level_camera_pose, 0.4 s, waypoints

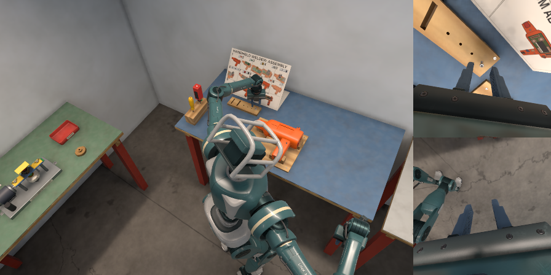R 421 1314 364, 0 100 0, 85 0 -53, 38. L 149 1405 1284, 0 100 0, 100 0 -7, 33. Base. Camera 1471, -10 80 60, 99 12 0
R605828341500600500585500447038 L537851571500600500600500493033 B500500500

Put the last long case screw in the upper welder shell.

L537857571500600500600500493033
